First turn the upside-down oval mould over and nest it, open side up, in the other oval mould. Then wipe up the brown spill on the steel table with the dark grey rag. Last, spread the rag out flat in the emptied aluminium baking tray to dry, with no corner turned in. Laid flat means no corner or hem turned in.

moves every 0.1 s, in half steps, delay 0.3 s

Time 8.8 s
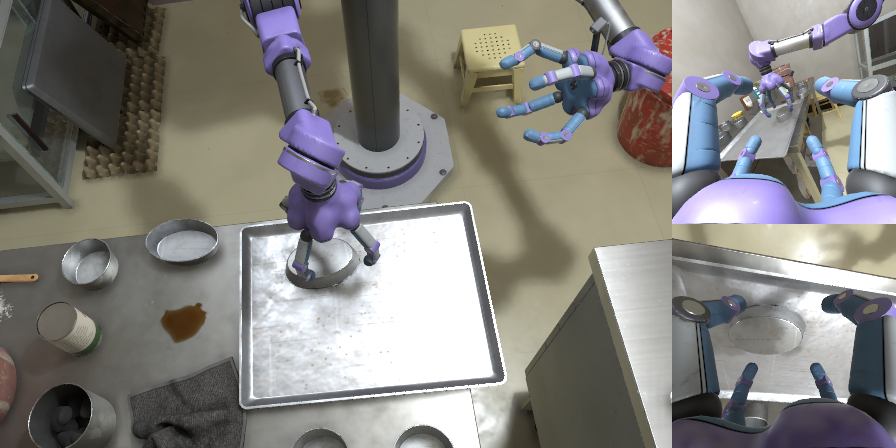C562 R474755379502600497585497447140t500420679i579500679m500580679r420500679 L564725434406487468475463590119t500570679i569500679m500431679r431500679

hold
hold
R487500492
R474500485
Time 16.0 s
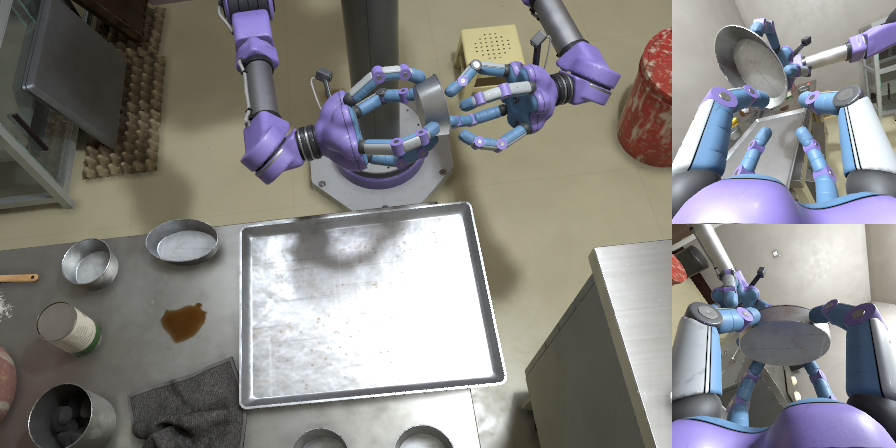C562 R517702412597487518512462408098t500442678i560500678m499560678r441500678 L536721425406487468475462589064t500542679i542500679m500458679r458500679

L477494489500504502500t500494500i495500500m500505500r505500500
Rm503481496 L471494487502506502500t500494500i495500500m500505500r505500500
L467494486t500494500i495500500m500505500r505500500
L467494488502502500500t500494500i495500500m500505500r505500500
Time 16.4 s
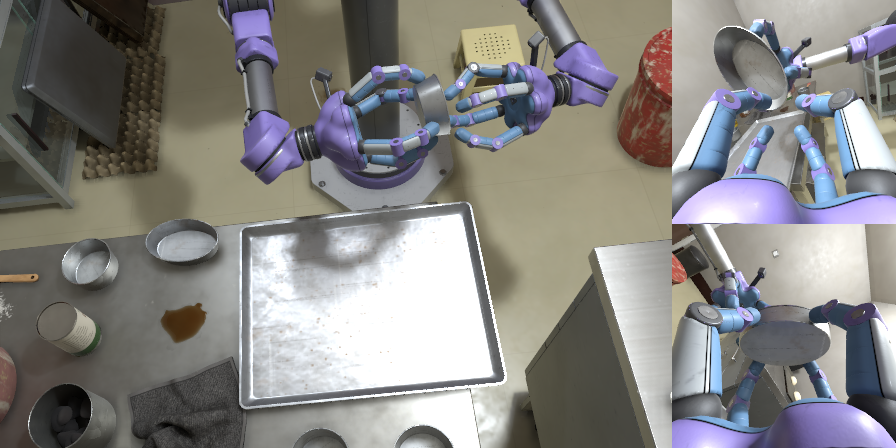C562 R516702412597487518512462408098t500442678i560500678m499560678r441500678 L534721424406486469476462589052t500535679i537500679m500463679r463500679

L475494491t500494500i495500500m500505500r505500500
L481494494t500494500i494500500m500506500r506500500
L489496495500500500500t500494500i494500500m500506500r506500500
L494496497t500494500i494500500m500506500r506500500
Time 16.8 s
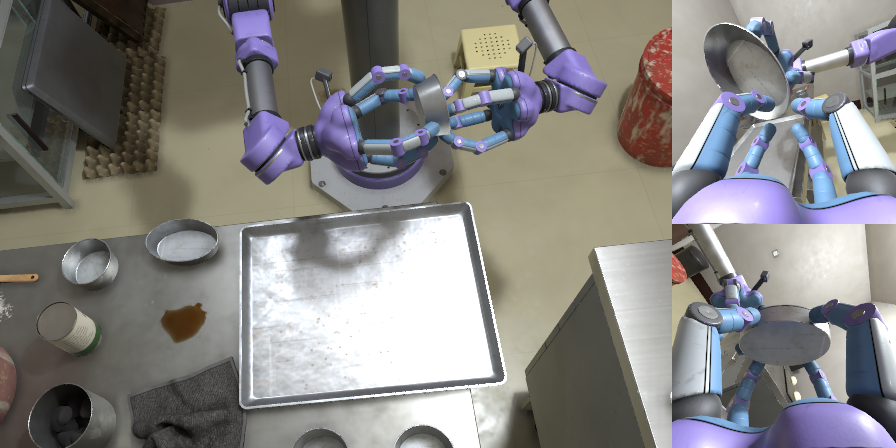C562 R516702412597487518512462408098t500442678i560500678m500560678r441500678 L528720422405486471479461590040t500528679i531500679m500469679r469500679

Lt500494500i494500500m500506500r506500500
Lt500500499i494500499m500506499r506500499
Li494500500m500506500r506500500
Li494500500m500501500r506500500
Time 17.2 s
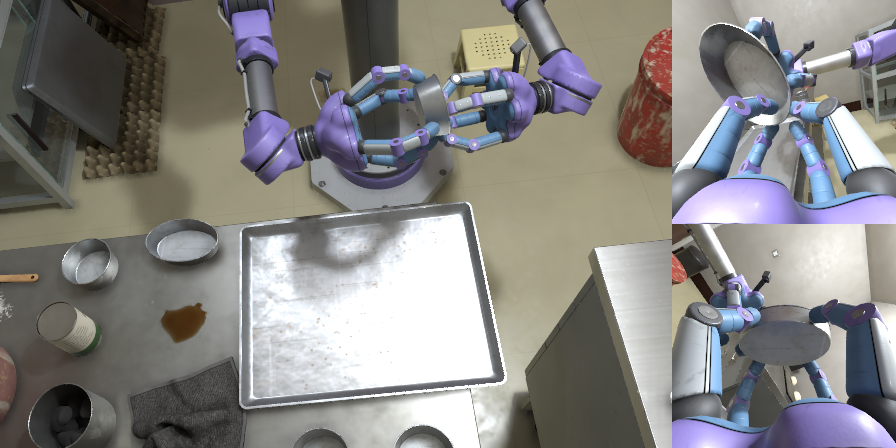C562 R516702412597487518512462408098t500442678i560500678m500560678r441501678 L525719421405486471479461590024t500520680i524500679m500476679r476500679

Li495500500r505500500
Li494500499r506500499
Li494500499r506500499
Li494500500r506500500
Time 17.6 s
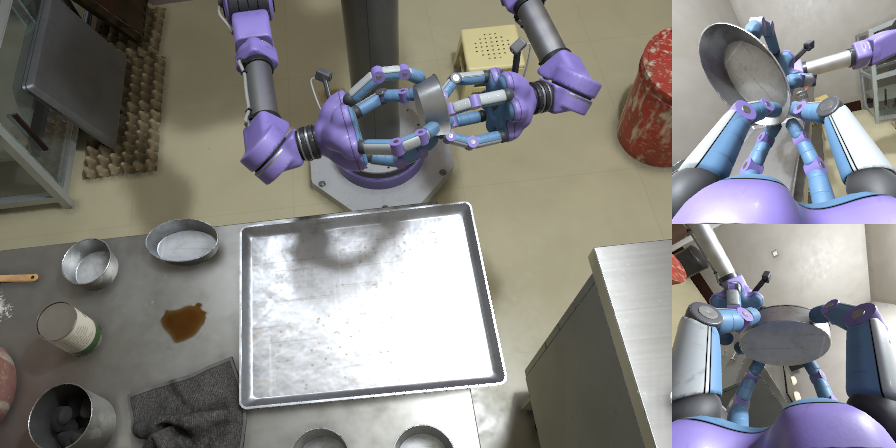C562 R516702412597487518512462408098t500442678i560500678m500560679r441501678 L525719421405486471479461590021t500521679i518500679m499480680r482500679

Li495500500r505500500
Li500500499r505500500
Lt500495498i491500495m501509496r507500496
Lt500489495i483500490m501517491r514500490
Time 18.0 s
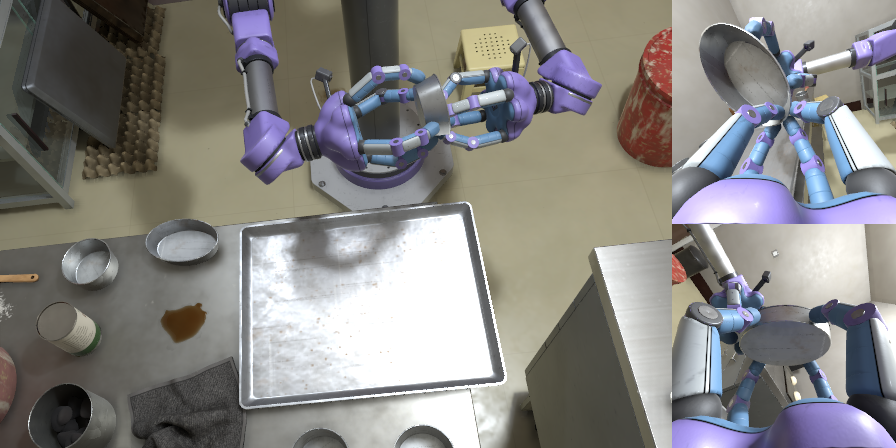C562 R517702412597487518512462408098t500442678i560500678m500560679r441501678 L525719421405486471479461590022t500521679i512500679m499480679r489500679

Lt500485492i477500485m501523487r519500486
L500500500i477500485m502519489r517500488
Lt500489493i476501484m502517489r515498489
Li477501485
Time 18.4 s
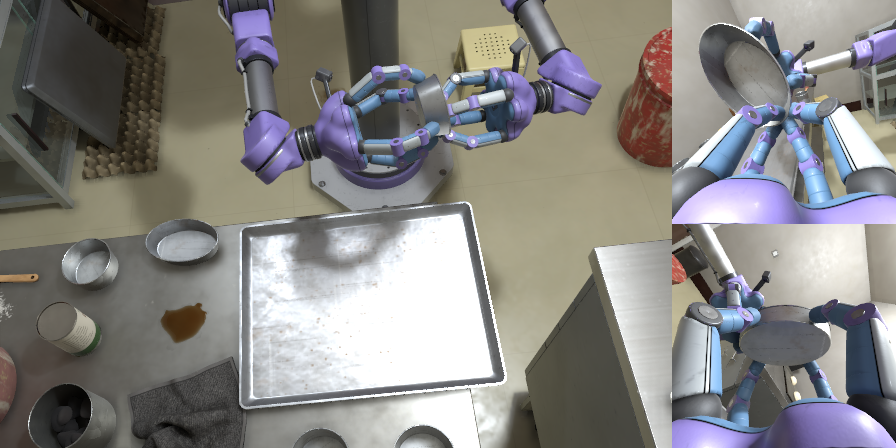C562 R517702412597487518512462408098t500442678i560500678m500560678r441501678 L525719421405486471479461590013t500518678i510500679m498485677r495501677

Rt500509498i486503497m502485497r513498497 Lm502516490r514497490
R496502500t500503499i495501499m501495499r505499499 Lt500490494r516499489
R494502499t500499500i501500500m500501500r499500500
R492502499t500497500i503500500m500503500r497500500
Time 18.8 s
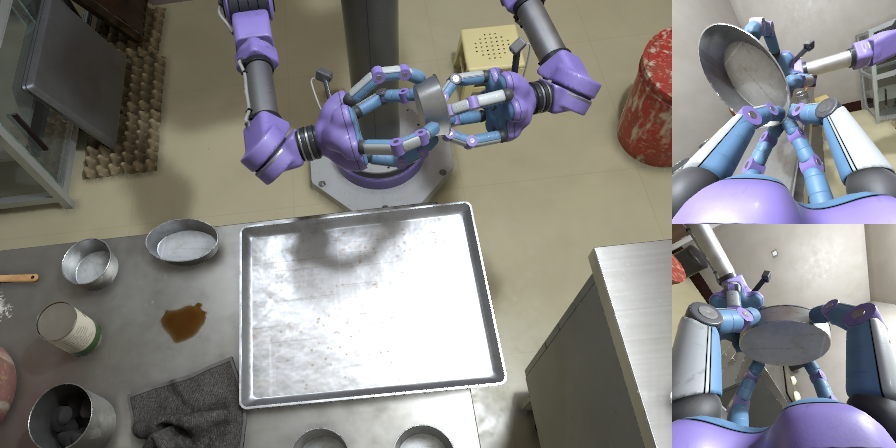C562 R517702412597487518512462408098t500442678i560500678m500560678r441501678 L525719421405485471479461590010t500517677i510499679m498487676r496501676

R488502499t500495500i505500500m500505500r495500500
R480502496t500488500i511500500m501511500r489499500 Lt500492496i480501487m502513492r513498491
R470504495t500490500i508500500r491499500 Lt500495497i483501489m502509494r510498493
R464504494m500504500
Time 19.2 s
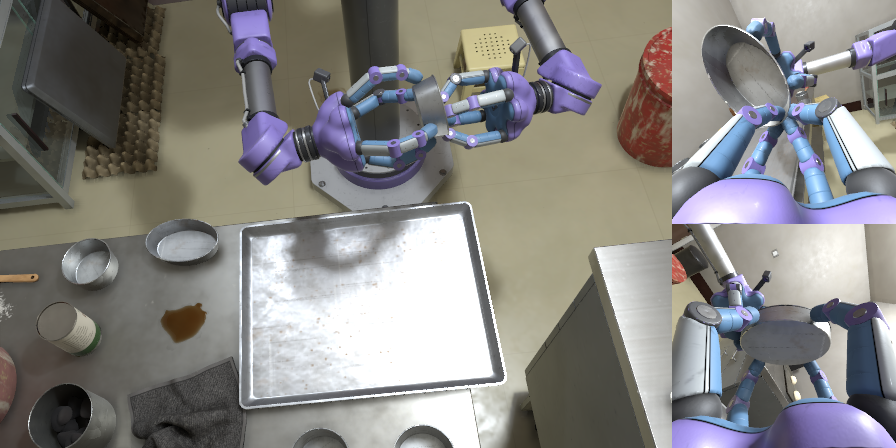C562 R516702412597487518512462408102t500441679i562500679m500562679r439501678 L525719421405485471479461590010t500517677i510499679m498487676r496502676

R466504494 Li482501489r510498494
R472502495
R482502496
hold
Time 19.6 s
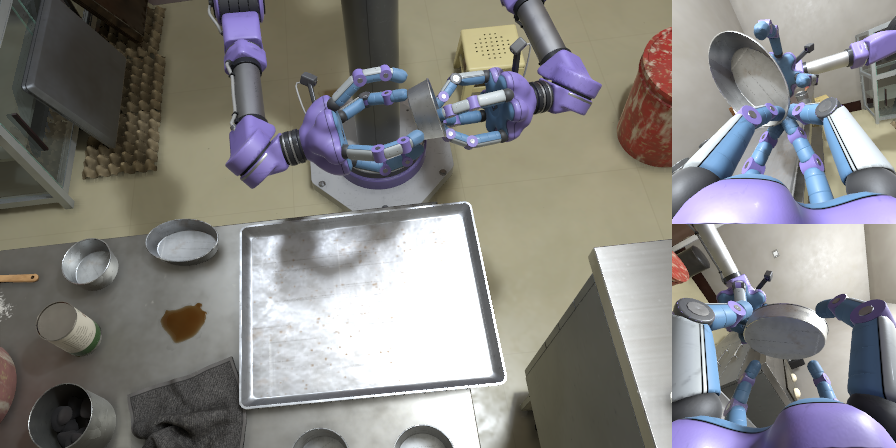C562 R509703410597487518512462408122t500429678i570500679m500571679r430500678 L525719421405486471479461590011t500517677i510499679m497487676r496502676

R498500498
hold
R500500500
Rt500506500i494500500m500494500r506500500
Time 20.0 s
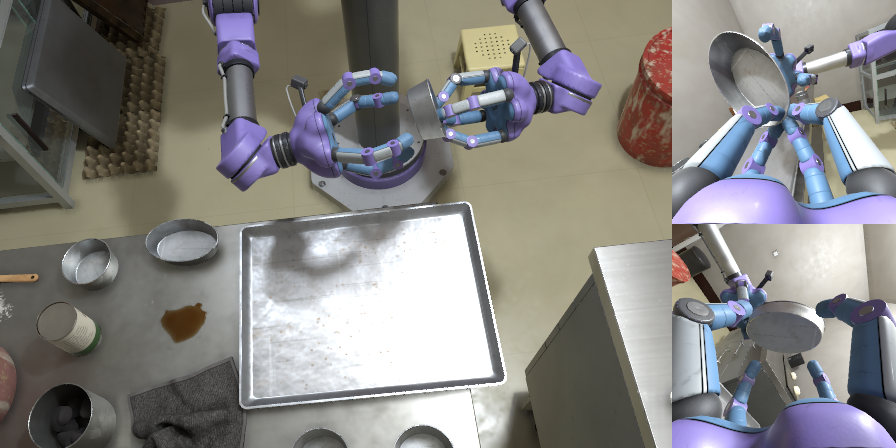C562 R506704410597487518512462408122t500429678i571500678m500571679r429500678 L525719421405486471479461590011t500517677i510499679m497487676r496502676

R498500498496500502500t500512500i488500500m500488500r512500500 L500500496500500498500
R494498495493498505500t500512500i488500500m500488500r512500500 L503498494499500494500
R491496489487496509500t500512500i488500500m500488500r512500500 L507498489497500490500t501495498r511498493
R488494485481494512500t500511500i488500500m500488500r511500500 L512498485496500485500
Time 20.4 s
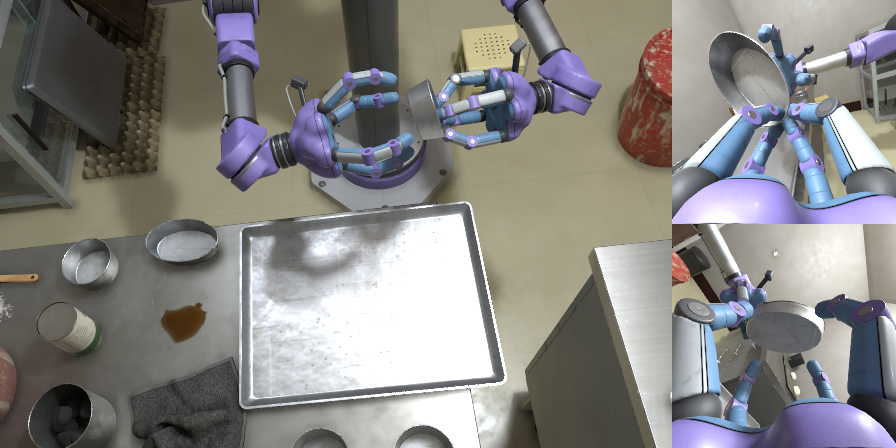C562 R506704410597487518512462408119t500431679i570500679m500570679r430500678 L525719421405486471479461590011t500517677i510499679m497487676r496502676

R484494480476494515500t500511500i488500500m500488500r511500500 L515498478494500479500
R480492478472494519500t500511500i489500500m500488500r511500500 L517498474495500473500
R481492476469492521500t500501500i498500500m500498500r502500500 L519498472495500471500
R481492476469492521500t500505499i492500498m500492498r508500498 L519496472493500471500r510498494
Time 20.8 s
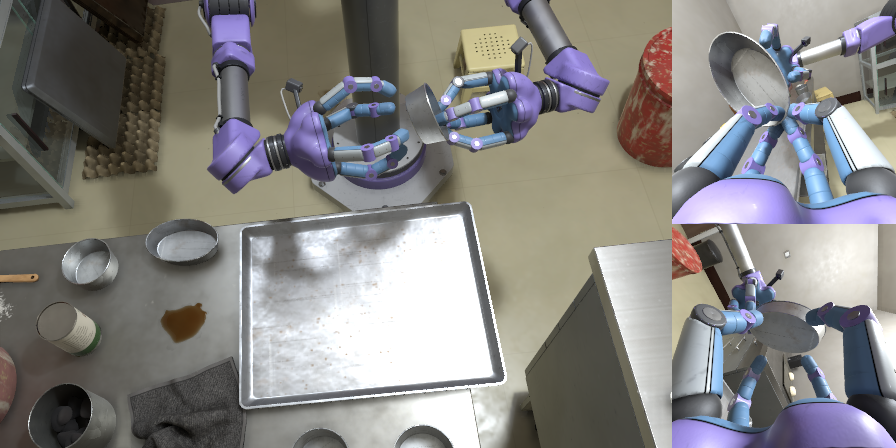C562 R503703407597496522518452414084t500449679i552500679m500552679r447500678 L526719418404493472476465590011t500517677i510499679m497487676r496502676

R483490476469492521500t500503500i496500500m500496500r504500500 L519496472493498469500
R483490476469492521500 L519496472493498469500
R483490476469492521500i499500500m500499500r501500500 L519496470493500471500
R482492478469492521500t500506498i491500497m500491497r509500497 L518498470495500471500
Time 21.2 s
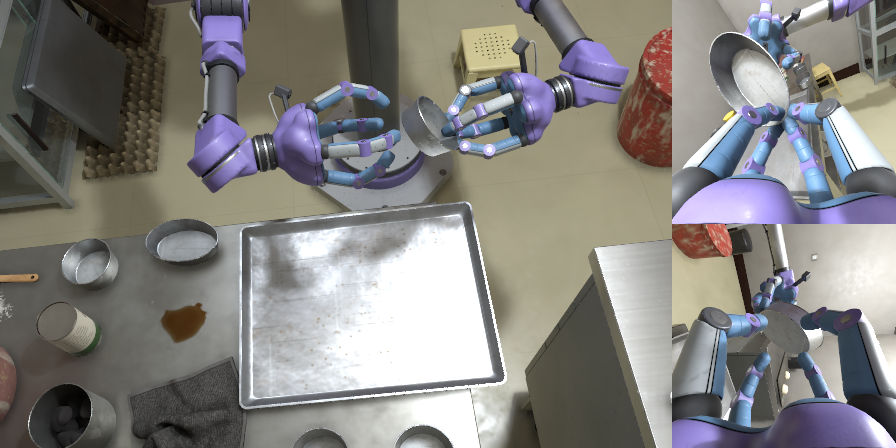C562 R499702402595516526530438428067t500456678i543500678m500543678r456500678 L531719412405512472469475592011t500517677i510499679m497487676r495502676

R484494478471492521500t500502499i497500499m500497499r502500499 L518496470495498469500
R491494477471492521500t500504499i494500499m500494499r506500499 L517496472493498469500t501496498
R495494475469494521500t500497501i505500502m500505502r496500502 L517496472493500471500t501495497i481501488m503511494r511498493
R498496478469494521500r496500502 L517498472493500471500t501496497i482501488m503510494r510498493
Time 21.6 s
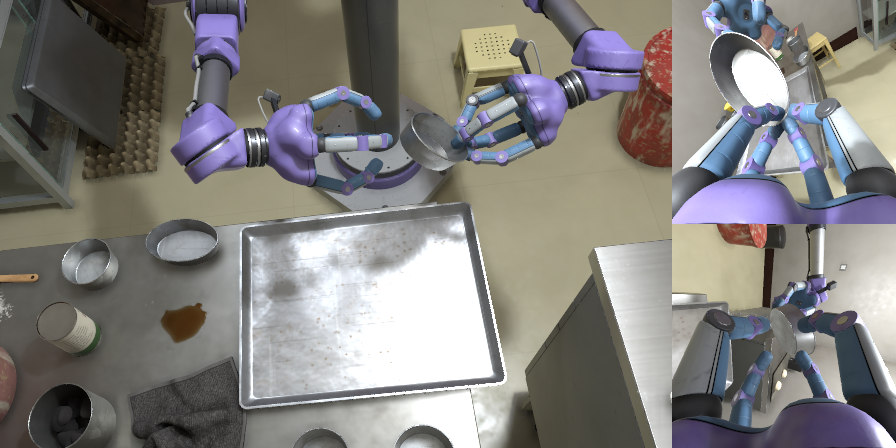C562 R495701397590536526544429445056t500461677i537500677m500537677r462500677 L535719405410531470465486593011t500517677i510499679m497487676r496502676

R502498478469492521500 L517498472493500469500t501496498m503510495
R507500477469492521500t500499501 L518496470493498469500t501495498i481500488m503511494r511498493
R509500477470492519500 L517496472493498471500t501493497i479500487m503513493r513498492
R512502479470492519500 L515498472493500471500t501495497i481500488m503511494r511498493
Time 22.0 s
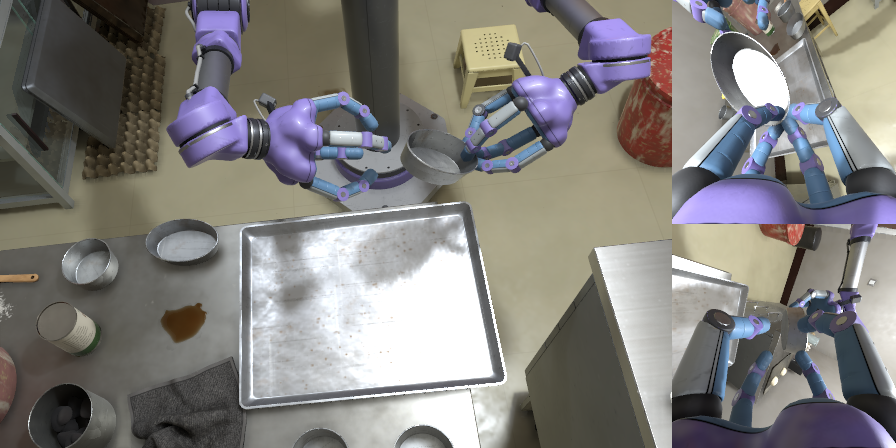C562 R494701392582554521558427464061t500459678i540500678m500540678r459500678 L539719399419549468463499593011t500517677i510499679m497487676r496502676

R519504478469492521500 L517498472493500469500t501496498i482500489m503510495r510498494
R523506476469494521500 L517498472493498469500t501495497i479500487m503512493r512498492
R525506477469494521500 L515498472493498471500t501493496i477500485m503514491r514498490
R529508477469494521500 L515498472493498471500t501491495i475500483m503516490r516498489
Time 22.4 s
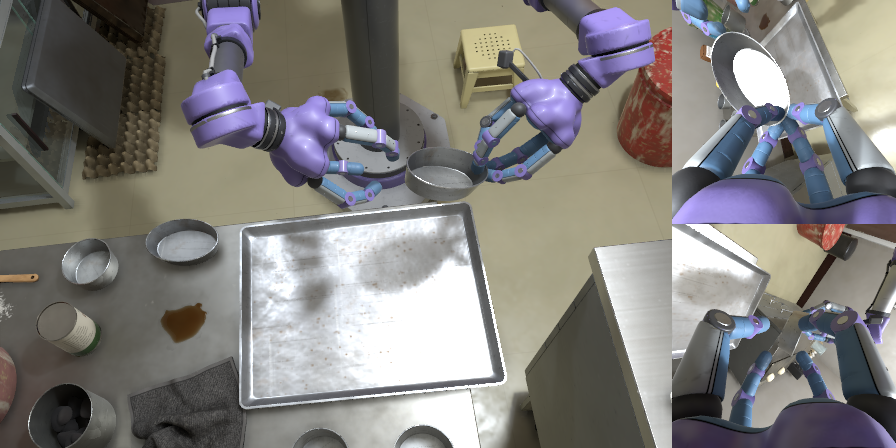C562 R496702387572569512570430484063t500459679i541500679m500541679r458500679 L543719393431564465464512593011t500517677i510499679m497487676r496502676

R531508477469494521500 L515498472493498471500t501492495
R531508479470492519500 L517496472493500469500t501492495
R531508477470492519500 L515498472493500469500t501492496i476500484
R531510477469494521500 L515498472493498471500t501492496
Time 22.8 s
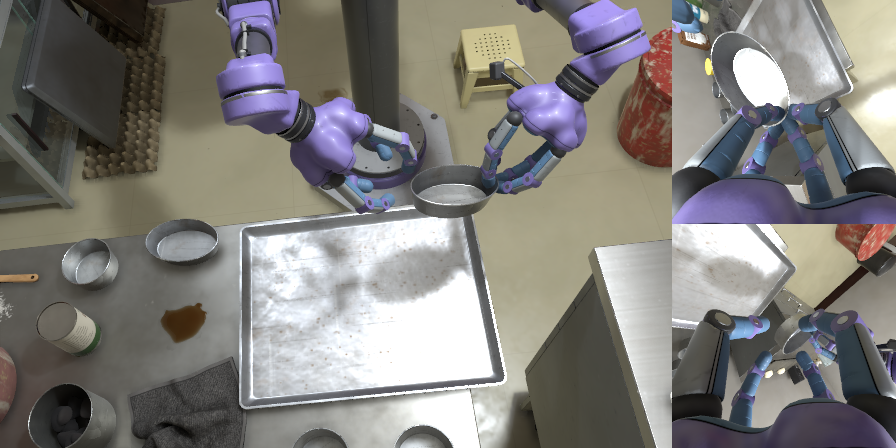C562 R500704382562579501579438501063t500459679i542500679m500541679r458500679 L547719387444574462467522592010t500517677i510499679m497487676r496502676

R533508480469494521500 L515500474493498471500t501492496
R533508480470494519500 L515500474495498471500t501492496i475500483
R528510481472494517500 L513500477495498475500t501492496
R522510484476494515500 L510500481494500481500t501492495
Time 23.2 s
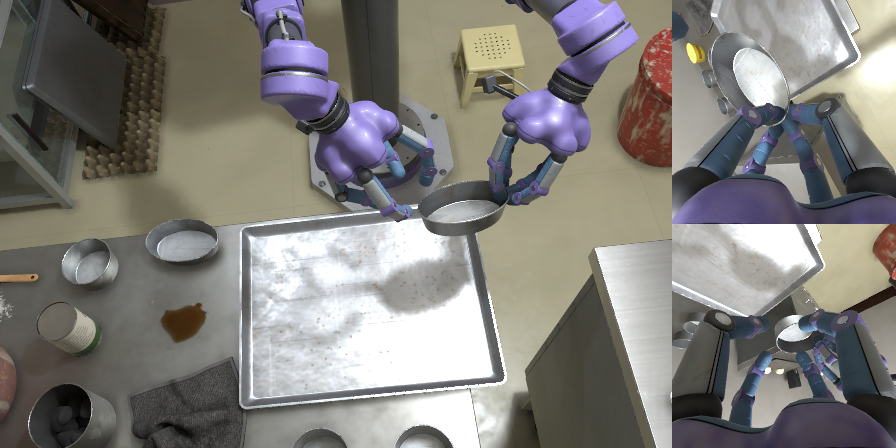C562 R507706376548586484587455520063t500459679i542500679m500541679r458500679 L551719380464583458474534590010t500517677i510499679m497487676r496502676

R515506490483496510500 L507500489497500488500t501492495
R511504493489498507500 L503500492499498492500t502495497i479500486m503512492r512498491
R506502497 Lt501497499i482500489m503509495r509498494
L500500500t501497499i480500488
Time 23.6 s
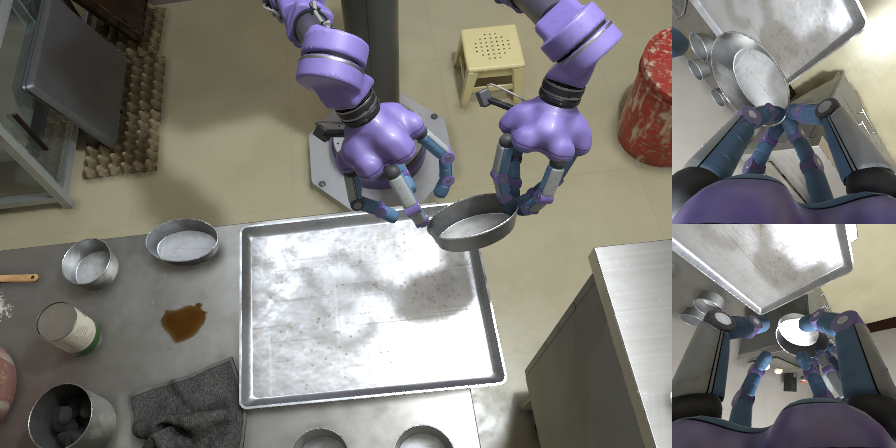C562 R512708371539587470590470532063t500459679i542500679m500541679r458500679 L555719376478586455480541589010t500517677i510499679m497487676r496502676

Lt501496498i480500487
Lt501496498
Rt500505500i496500500m500495500r504500500 Lt501496498
R500504498500500498500 Lt501496498
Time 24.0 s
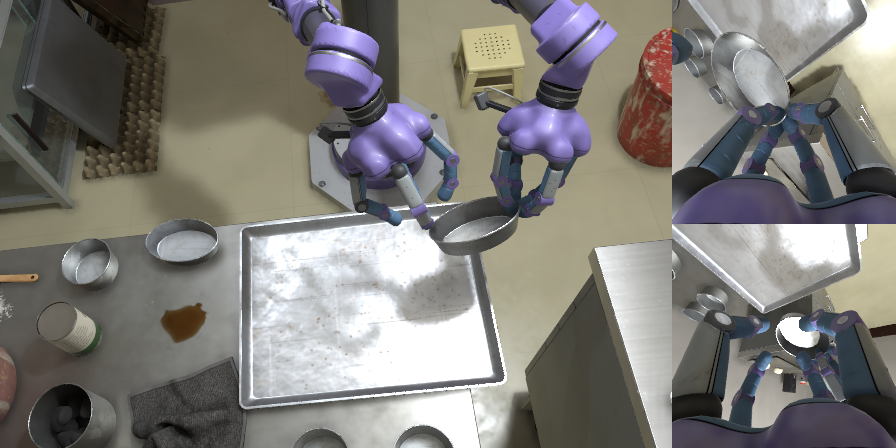C562 R513708371538587467591473533063t500459679i542500679m500541679r458500679 L555719375480587455480542589011t500517677i510499679m497487676r496502676

R501510494498498496500t500505500i496500500m500495500r505500500 Lt501496498
R501522490499496492500t500505500i496500500m500495500r505500500 Lt501496498
R504532486499494490500t500505500i496500500m500495500r505500500 Lt501496498
R506540483498494486500t500505500i496500500m500495500r505500500 Lt501496498i480499487
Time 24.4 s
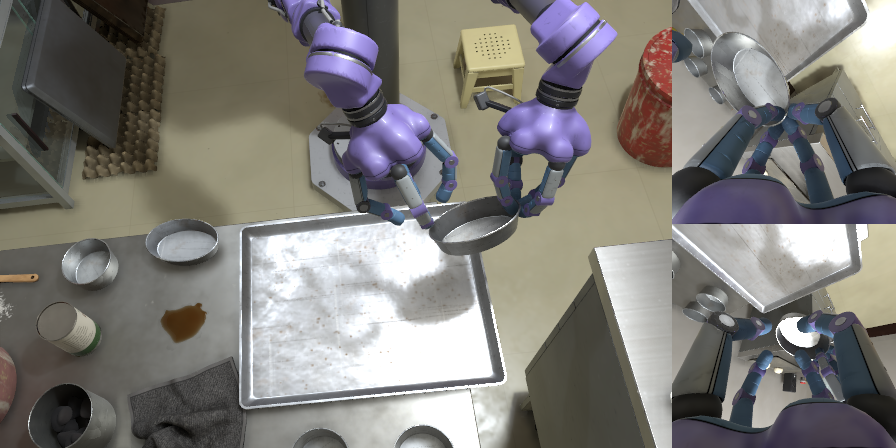C562 R513708371538586467590473533056t500463679i539500679m500538679r461500679 L555719375480587454480542589010t500517677i510499679m497487676r496502676

R506544481496492483500t500505500i495500500m500495500r505500500 Lt501496498
R506544481498492486500t500505500i495500500m500495500r505500500 Lt501496498
R510538481497494490500t500505500i495500500m500495500r505500500 Lt501496498
R514530485t500505500i495500500m500495500r505500500 Lt501496498
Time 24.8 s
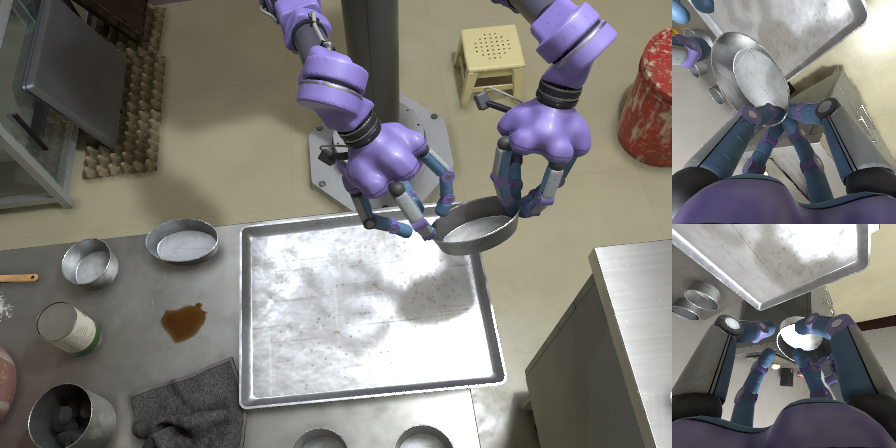C562 R515716367547582468586465537043t500469679i534500679m500532679r467500679 L555719375480587454480542589010t500517677i510499679m497487676r496502676

R517524492t500505500i495500500m500495500r505500500 Lt501496498
R515514496t500505500i495500500m500495500r505500500 Lt501496498
R510508499t500505500i495500500m500494500r505500500 Lt501496498
Rt500506500i495500500m500494500r505500500 Lt501496498
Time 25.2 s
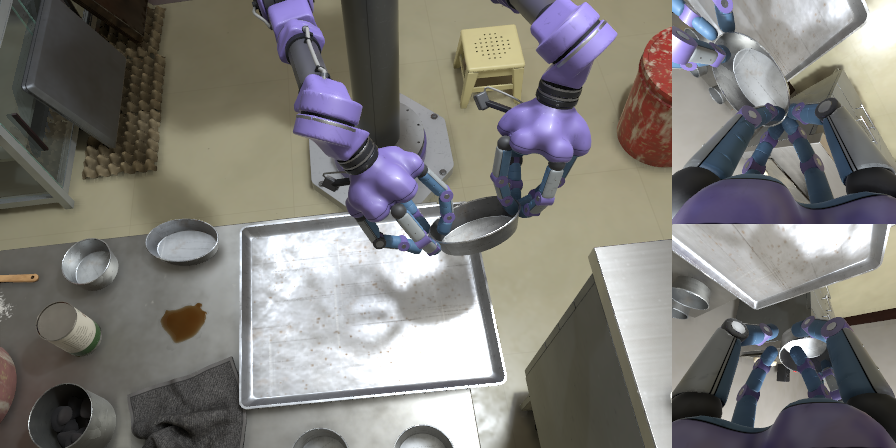C562 R517723364553579469582461541030t500476679i528500679m500526679r473500679 L555719375480587454480542589010t500517677i510499679m497487676r496502676

Rt500506500i500501500m500494500r501500500 Lt501496498
Rt500506499i500501499m500494499 Lt501496498
Rt500506499m500494499 Lt501496498
Rt500505500m500494500 Lt501496498
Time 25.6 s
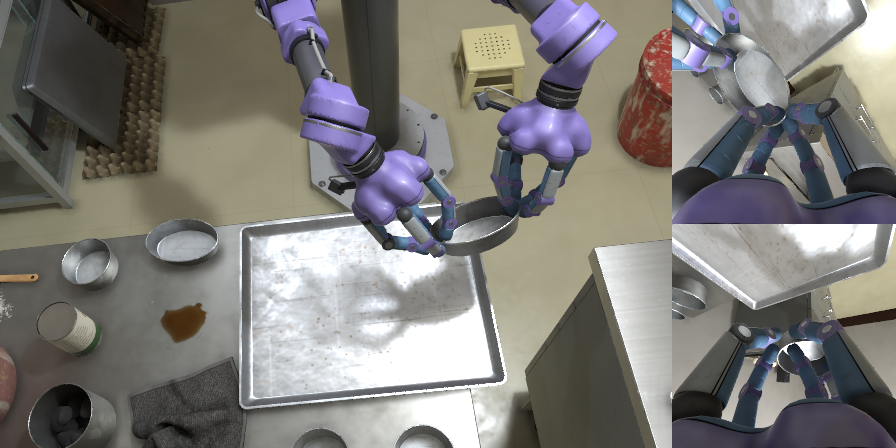C562 R519725363553579469582461541017t500483679i524499680m500520679r477499680 L555719375480587455480542589010t500517677i510499679m497487676r495502676

Rt500504500m500495500 Lt502496498
Rt500504500m500495500 Lt502496498
Rt500504500m500494499 Lt502496498
Rt500502499i496501499m500496498r505501498 Lt502496498
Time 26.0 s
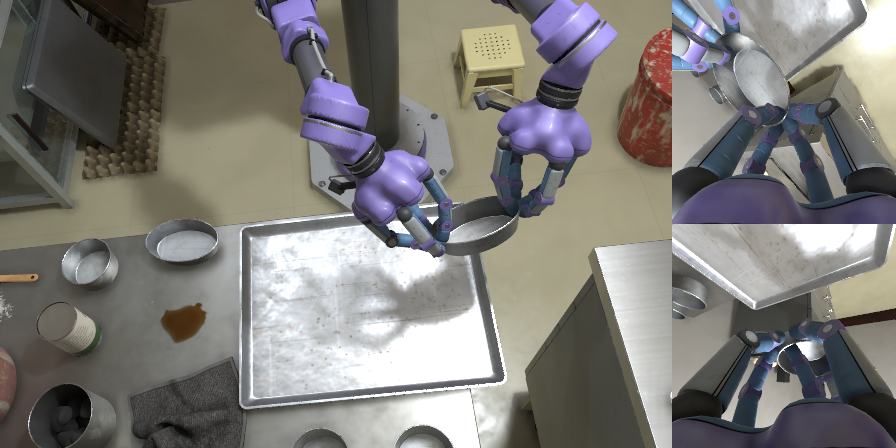C562 R519725363553579469582461541005t500489679i524499679m500514679r477499679 L555719375480587455480542589010t500517677i510499679m497487676r495502676

Rt500507495i488501494m500489492r514501493 Lt502496498i479499487
Rt500513491i480501490m500481487r521501489 Lt502496498
Rt500513491i481501489m500479486r519501489 Lt502496498
Ri486503493m500478486r514503492 Lt502495497i478499485m503512493r512498492
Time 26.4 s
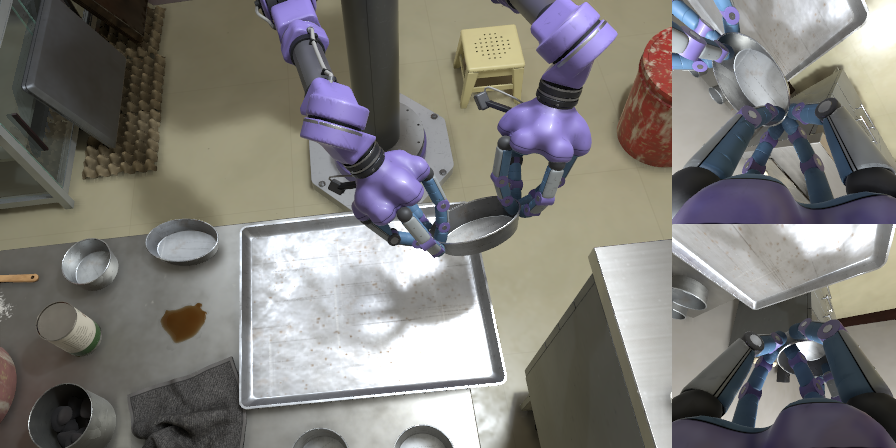C562 R519725363553579469582461541000t500492679i523499678m500509679r479499679 L555719375480587455480542589010t500517677i510499679m497487676r495502676

Ri490504494 Lt502493496i476499484m503514492r514498491
Ri488503492m500479486 Lt501494497i481500488m503511494r511498493
Rr512504493 Lt500498499i493500496m501504498r504499498
Lt500501500i501500500m500499500r499500500
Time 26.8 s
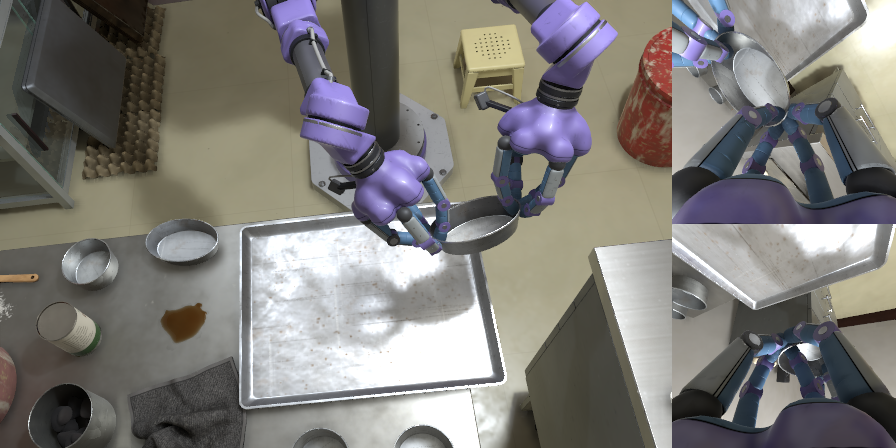C562 R519725363553579469582461541000t500495677i515497675m500509678r485498676 L555719375480587455480542589010t500517677i510499679m497487676r495502676

Lt500504500i503500500m500497500r497500500
Lt500505500i505500500m500495500r495500500
Lt500516500i521501498m502483501r482499500
Lt500522500i531501500m504470502r466498503
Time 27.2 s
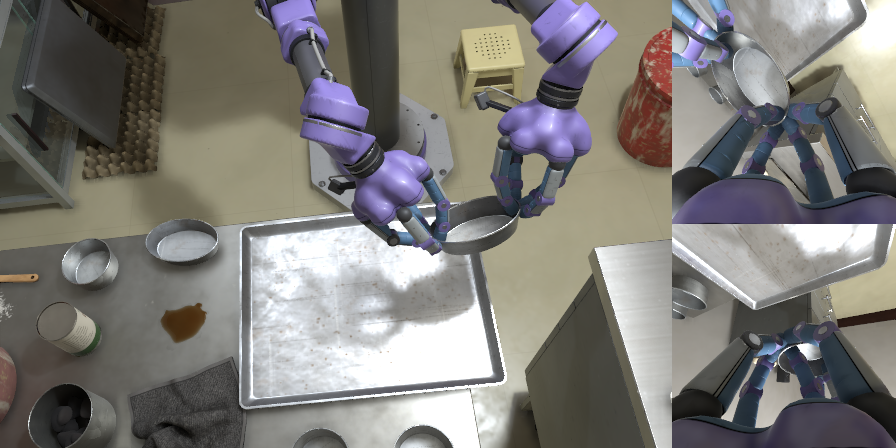C562 R519725363553579469582461541000t500495677i515497674m500509678r485498676 L555719375480587455480542589013t500519677i512499679m496485677r494502676

Rt501511493i488503493r512505493 Lt500520501i527501500m505467501r468498503
Lt500510501i516500501m503481501r478499502
Rt501511493m500478485r511505494 Lm501496501
Lm500503501r496500501
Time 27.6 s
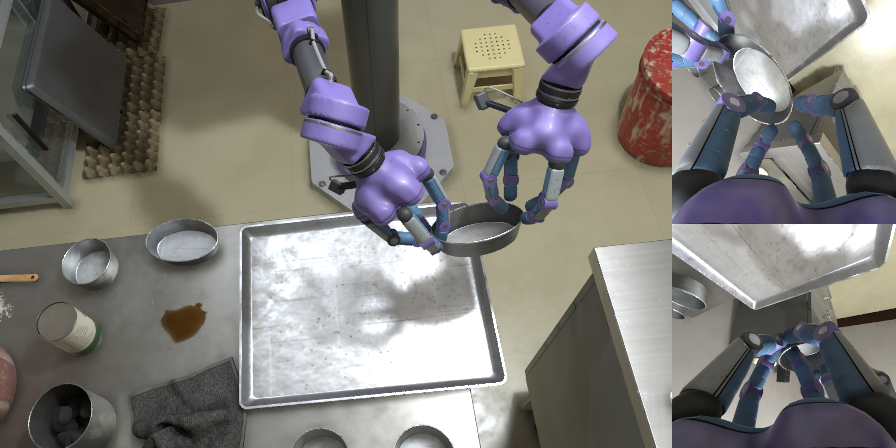C562 R519725363553579469582461541000t500495677i515497674m501509678r485498676 L555719375480587454480542589055t500538677i534500678m498464678r471501677

hold
Rt501511493m501477485r511506494
Rt501511493
Rt502511493
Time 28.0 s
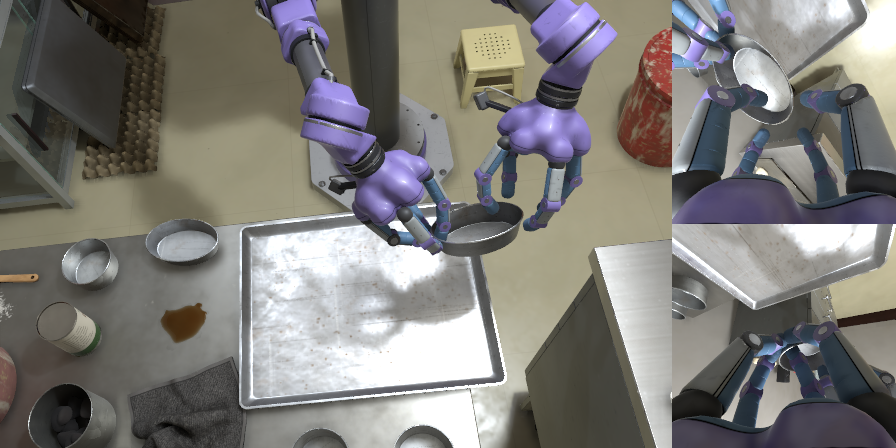C562 R519725363553579469582461541000t500495677i515497674m501510678r485499676 L555719375480587454480542589071t500545679i544500679m500454679r456500679

Rt502511493m501477484
Rt502511493r510506494 L500498500
Rt502511493 L502492504
Rt502511493 L505482511
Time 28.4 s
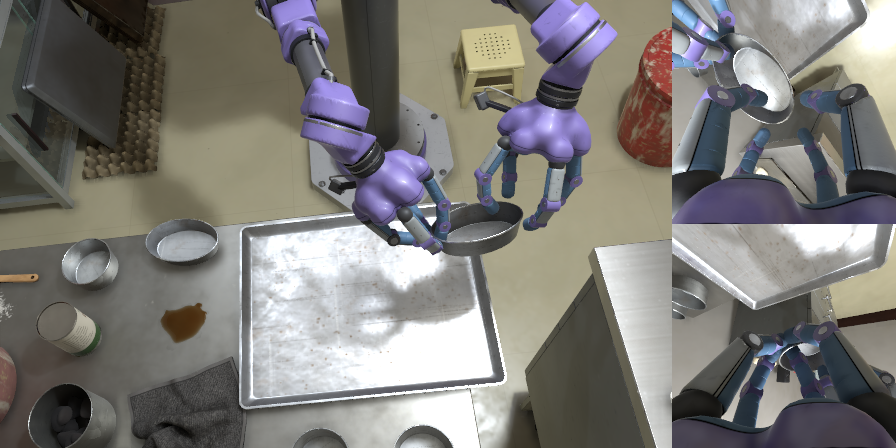C562 R519725363553579469582461541000t500495677i515497674m501510678r485499676 L555719375480587454480542589070t500545679i544500679m500455679r455500679

Rt502511493r510506495 L508468517
R498500500t502511493m500476484 L513458524498500500500
R482502502502502500500t502510493r509507495 L520460533496498498500
R459506507506502501500t502510493m500476483 L530470538492496497500
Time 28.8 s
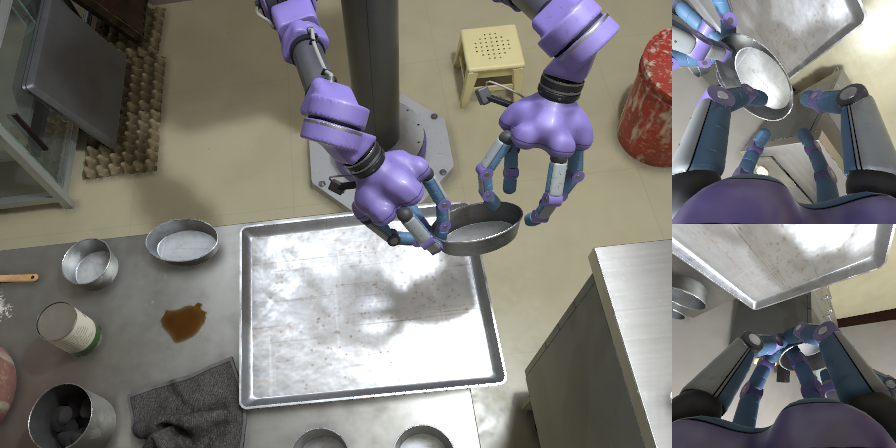C562 R519725363553579469582461541000t500495677i515497674m501510678r485499676 L555716377480587454480542588070t500545679i544500679m500455679r455500679

R430510512508504503500t502510493 L538480540488494497500
R408514514510506503500t502510493 L543488545485494494500
R397516517511508505500t502510493r508507495 L547490548485492494500
R395516516513508506500t503510494m500475483 L549490546485492494500
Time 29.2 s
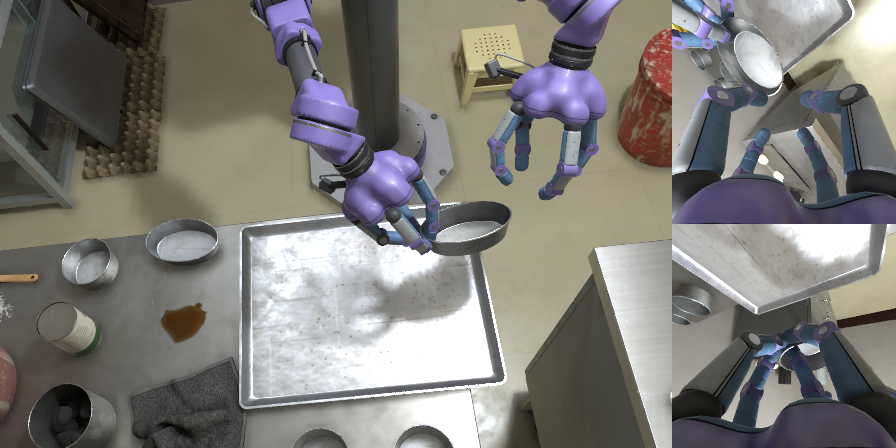C562 R513726364552580470583461539000t500495676i515497674m501510678r485499676 L561709383483585450479547586070t500544679i544500679m500455679r455500679

R395516516513506506500t503510494r508507496 L549490546483492494500
R394516516513506506500t503510494 L547490546483492492500
R395516518511506505500t503510494 L542492541487492494500
R397518519511508505500t503510494 L536494534489494495500
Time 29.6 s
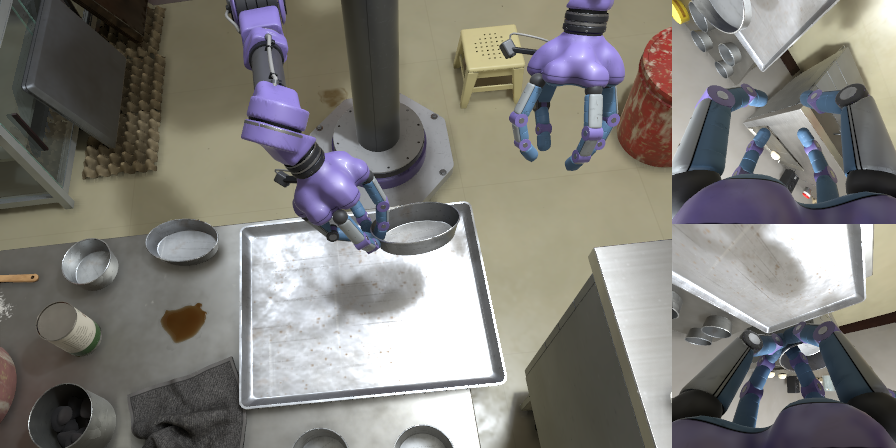C562 R491729368547584474587461531000t500495676i515497674m501510678r485499676 L571706393489579439476558578070t500544679i544500679m500455679r455500679

R395518516513508506500t503510494m500475482r507508496 L526496523490496497500
R394518516513506506500t503510494 L517496514494496497500
R395516516513506506500t503510494 L507500507
R395516516511508505500t503510494m500474482 L502500502
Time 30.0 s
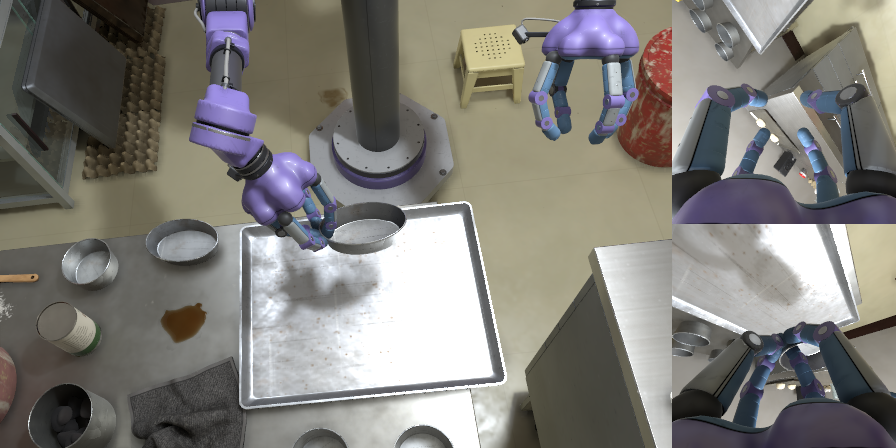C562 R468733372543588478590462523000t500495677i515497674m501510678r485499677 L580704401496572431475567570070t500544679i544500679m500455679r455500679

R395516516511508505500t503509494 L500500500
R395518516513506506500t503509494r506508497
R395516516513506506500t503509494
R395516516511508505500t503509494
